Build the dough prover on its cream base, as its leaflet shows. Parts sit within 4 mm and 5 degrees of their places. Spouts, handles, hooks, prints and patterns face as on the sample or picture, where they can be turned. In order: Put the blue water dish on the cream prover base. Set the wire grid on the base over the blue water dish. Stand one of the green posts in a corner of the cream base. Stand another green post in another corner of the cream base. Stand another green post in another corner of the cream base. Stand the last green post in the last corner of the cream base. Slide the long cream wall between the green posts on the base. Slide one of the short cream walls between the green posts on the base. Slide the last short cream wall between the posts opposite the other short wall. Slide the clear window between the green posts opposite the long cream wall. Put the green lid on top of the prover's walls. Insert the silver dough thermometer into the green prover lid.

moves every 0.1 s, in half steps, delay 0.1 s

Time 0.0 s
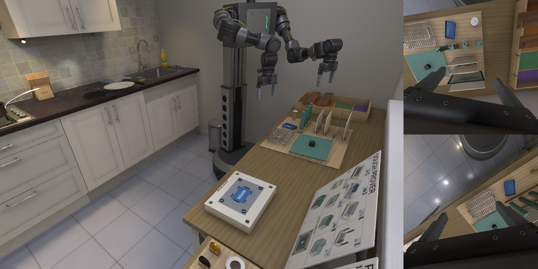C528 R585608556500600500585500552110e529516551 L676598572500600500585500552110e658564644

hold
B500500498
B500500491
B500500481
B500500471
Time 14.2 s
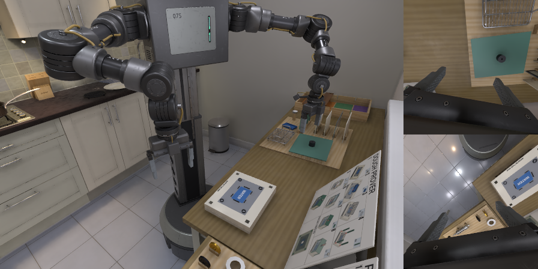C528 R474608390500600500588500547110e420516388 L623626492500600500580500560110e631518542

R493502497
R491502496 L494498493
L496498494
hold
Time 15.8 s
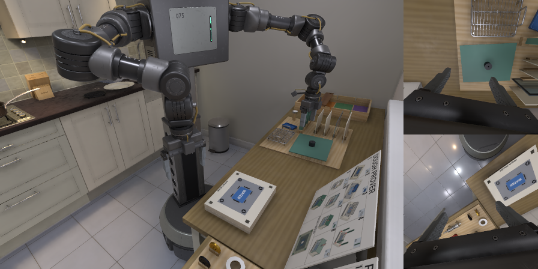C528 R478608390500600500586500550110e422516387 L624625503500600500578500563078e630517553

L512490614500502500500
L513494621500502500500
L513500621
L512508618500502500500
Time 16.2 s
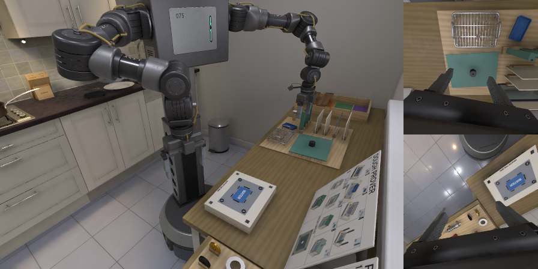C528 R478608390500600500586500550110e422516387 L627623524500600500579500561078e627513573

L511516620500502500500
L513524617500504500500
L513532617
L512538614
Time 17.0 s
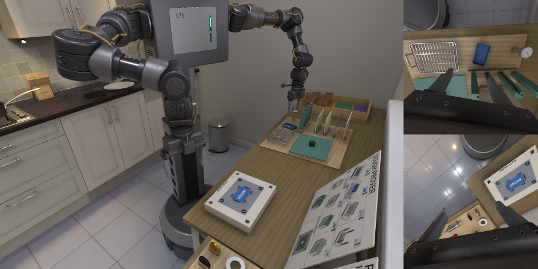C528 R478608390500600500586500550110e422516387 L633635568500600500581500559078e621509591

L504570541500502500500
L502560516
L500542504
L500520500
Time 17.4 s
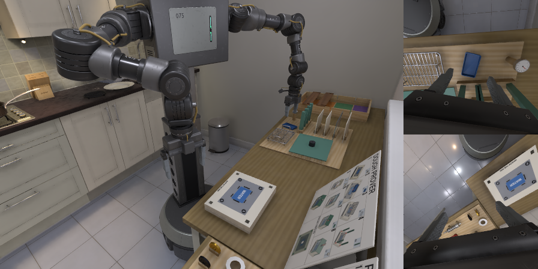C528 R478608390500600500586500550110e422516387 L634647576500600500581500558078e622517584

hold
hold
hold
hold
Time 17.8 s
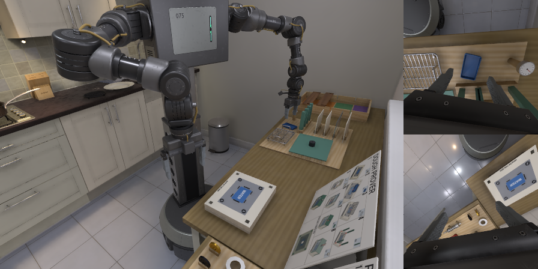C528 R478608390500600500586500550110e422516387 L633649576500600500581500558078e623518584

hold
hold
hold
L502506496
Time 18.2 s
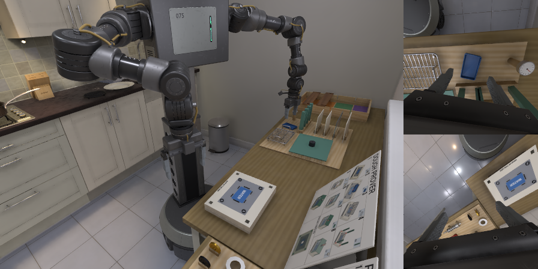C528 R478608390500600500586500550110e422516387 L634649576500600500581500558078e622518584

L506516492500498500500
L504532491
L503542493
L501540498
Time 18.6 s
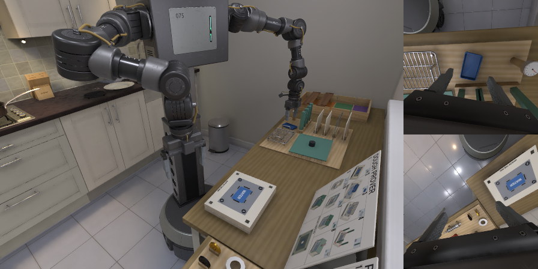C528 R478608390500600500586500550110e422516387 L634654574500600500581500559078e623523580

L501528498
L500514500
hold
hold
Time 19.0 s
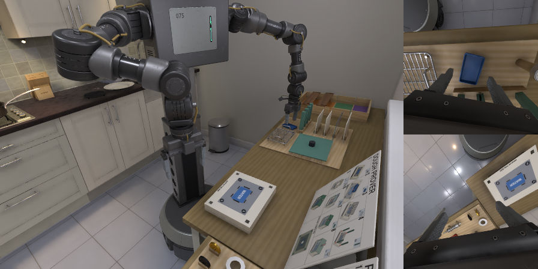C528 R478608390500600500586500550110e422516387 L634658574500600500581500559078e623526578

hold
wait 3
L499508502
L499518502500502500500
L499532502
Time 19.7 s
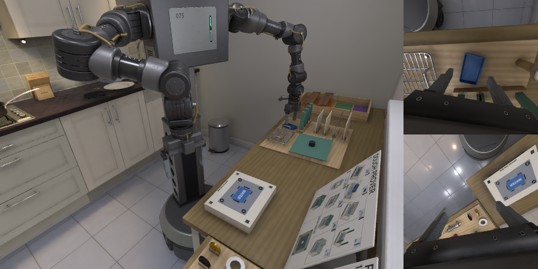C528 R478608390500600500586500550110e422516387 L634659574500600500581500559078e623528577

L500540500
L500538500
L500528500
hold
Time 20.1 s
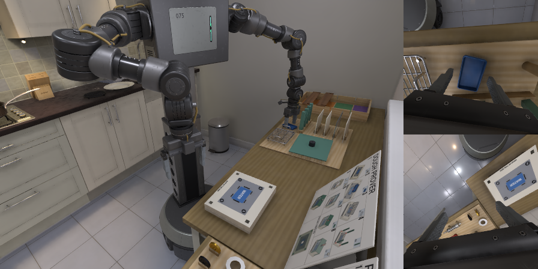C528 R478608390500600500586500550110e422516387 L635666574500600500581500558078e621535574

L498504499
hold
L500500500500500500471
hold
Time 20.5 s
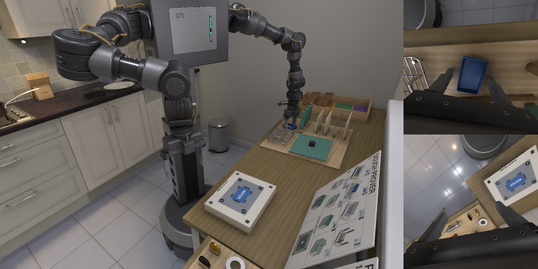C528 R478608390500600500586500550110e422516387 L634667574500600500581500558078e621535574

hold
hold
hold
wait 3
L500488500
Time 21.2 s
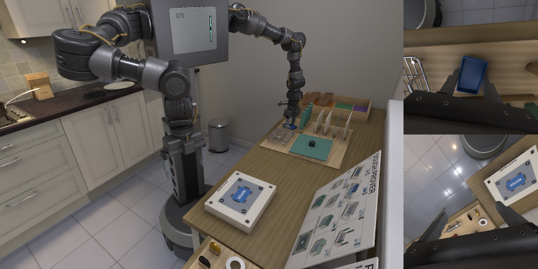C528 R478608390500600500586500550110e422516387 L635667574500600500581500558052e621535574

L498472499
L493446491500502500500
L486432477500506500500
L473428451500510500500
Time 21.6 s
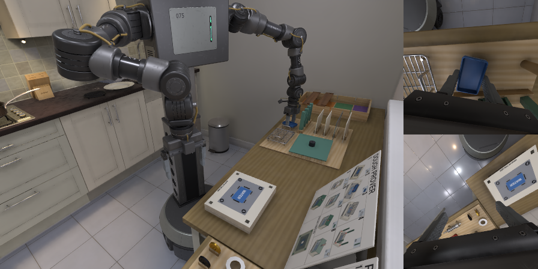C528 R478608390500600500586500550110e422516387 L633659572500600500582500557052e623527578

L459438428500514500500
L449450406500518500500
L444462398500522500500
L443476390500524500500
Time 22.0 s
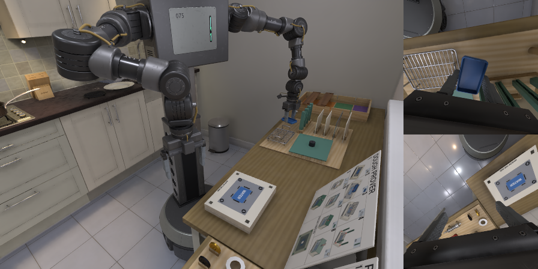C528 R478608390500600500586500550110e422516387 L624648557500600500588500547052e624520579

L442488392500524500500e515520445
L444498398500522500500
L452504414500518500500
L464506437499512502500
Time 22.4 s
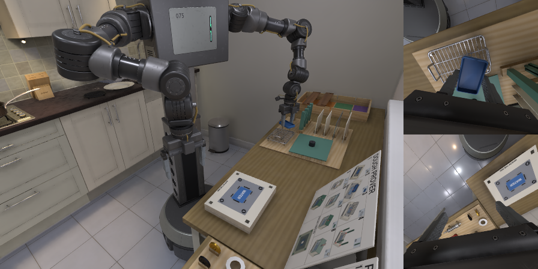C528 R478608390500600500586500550110e422516387 L614647538501600500594499534052e626524569

L474504458499508502500
L489502480
hold
hold
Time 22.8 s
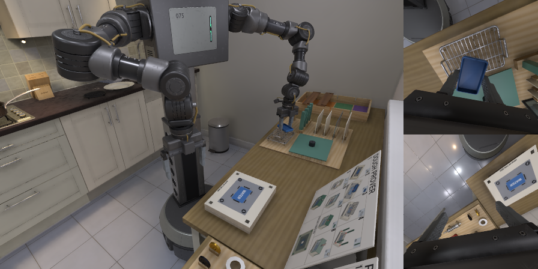C528 R478608390500600500586500550110e422516387 L610648532500600500595500531052e627526565

hold
B500500495
B500500481
R498500499 L499500497 B500500462
B500500446
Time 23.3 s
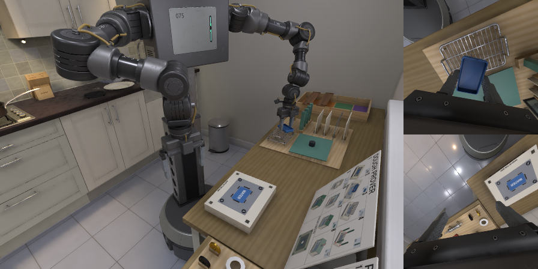C528 R474608390500600500588500548110e415516390 L611648528500600500596500528052e628526557

R493502497 B500500439
B500500440
B500500450
R503498503 B500500466
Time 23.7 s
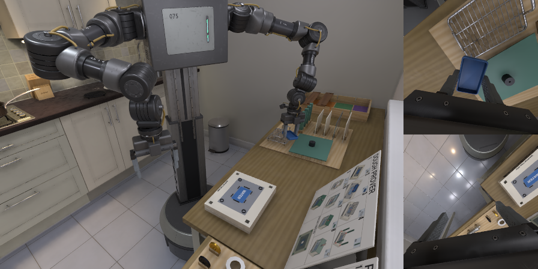C528 R449608391500600500595500532110e392516401 L608648504500600500599500511052e631526530

hold
R508498501 L505500504
L503500503
hold
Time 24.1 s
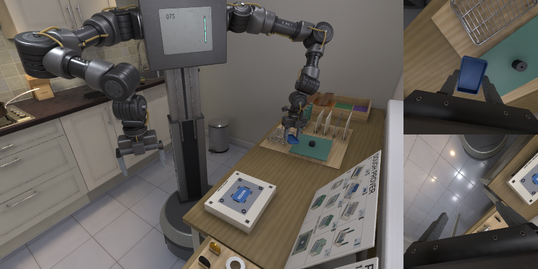C528 R445608393500600500596500528110e390516403 L607648499500600500600500507052e631526527

hold
hold
hold
hold
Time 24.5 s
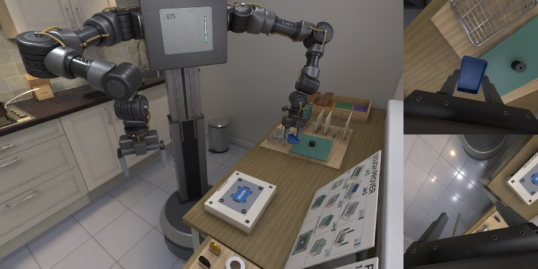C528 R445608393500600500596500528110e390516403 L607647499500600500600500507052e631526527

L500500500
L492500492500502500500
L482500481500504500500
L466498463500510500500
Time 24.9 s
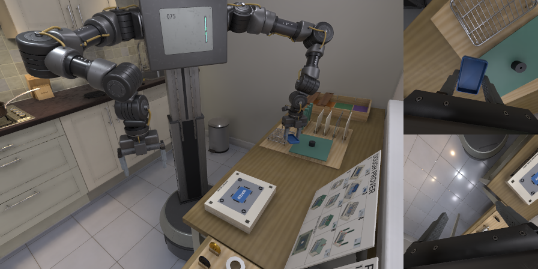C528 R445608393500600500596500528110e390516403 L606648498500600500600500506052e631527525

L451498446500514500500
L435498429500518500500
L426500418500520500500
L422500414500520500500e469530400
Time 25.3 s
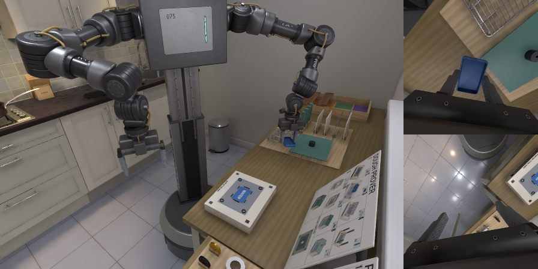C528 R445608393500600500596500528110e390516403 L596647488500600500600500497052e628532514

L420500413500522500500
L420498413501522498500
L420498413501522498500
L420498413500520500500
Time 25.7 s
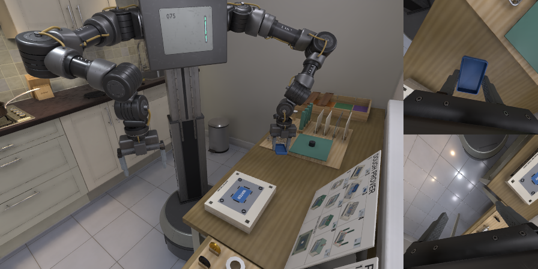C528 R445608393500600500596500528110e390516403 L581647471500600500598500482052e619537494

L420500413500522500500e440516400
L420500413500522500500
L420498413500522500500
L420498413500520500500
